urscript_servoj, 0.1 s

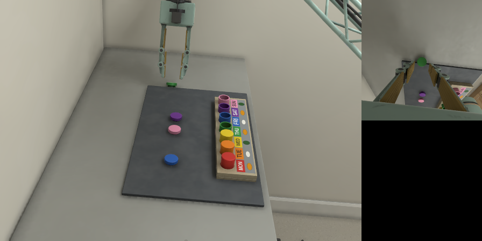R joints 20 63 56 12 77 33, 936 -257 64, -18 29 -94, -85 -53 0, 53. Torso joints 145. Base. Camera 103 904 766, 47 -70 -54, -80 -59 7
servoj([0.3517, 1.0950, 0.9829, 0.2149, 1.3510, 0.5784])
rq_move(179)
set_torso([0.145])
set_base([0.000, 0.000, 0.0000])

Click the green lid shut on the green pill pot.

servoj([0.3516, 1.1054, 0.9880, 0.2154, 1.3360, 0.5751])
set_base([0.000, 0.000, -0.0003])
